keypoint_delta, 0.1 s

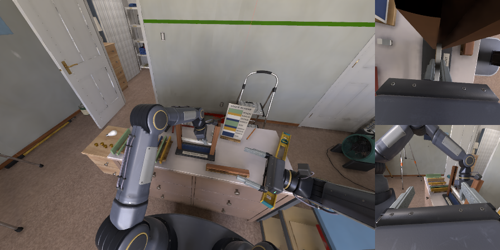R 214 428 246, -87 7 48, 46 -18 87, 110. L 114 618 506, 31 95 -7, -21 0 -98, 11. Base. Camera 739, 0 68 73, 100 0 0

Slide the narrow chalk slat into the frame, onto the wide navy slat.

R500500500 L500530500502500510497500489 B500500500
